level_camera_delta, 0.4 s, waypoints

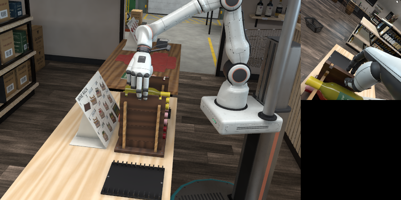R 6 585 1359, 1 100 -3, -15 -2 -99, 22, tips 21 44 177, 33 88 178, 8 88 178, -14 58 89, -31 56 81. Base. Camera 897, 3 41 91, 100 -6 0

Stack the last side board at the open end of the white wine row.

R507453502500500500527t500484500i500516500m500516500r500499504l501500503
